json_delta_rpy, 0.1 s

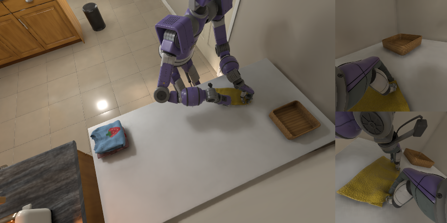R 394 -114 815, -13 21 -97, 80 60 3, 1, tips 16 35 123, 16 58 124, 6 43 73, -10 40 66. L 513 -16 815, 29 -31 -91, -77 -64 -3, 0, tips 17 -37 123, 16 -58 124, 6 -43 73, -10 -40 65. Base. Camera 565 -756 1833, -37 30 -88, 75 66 -9

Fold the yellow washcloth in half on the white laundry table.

{"right": {"position": {"x": 1.5, "y": 0.9, "z": -0.5}, "grip": 0.00, "thumb": {"thumb_x": 1.0, "thumb_y": 10.4, "thumb_z": -4.7}, "index": {"index_x": 1.9, "index_y": -9.8, "index_z": -4.9}, "middle": {"middle_x": 0.0, "middle_y": -1.0, "middle_z": -2.1}}, "left": {"position": {"x": -1.1, "y": -0.8, "z": 0.2}, "thumb": {"thumb_x": 1.5, "thumb_y": -9.8, "thumb_z": -5.9}, "index": {"index_x": 2.8, "index_y": 8.9, "index_z": -5.3}, "middle": {"middle_x": 0.0, "middle_y": 0.0, "middle_z": -1.4}, "ring": {"ring_x": 0.0, "ring_y": 0.0, "ring_z": -1.1}}}
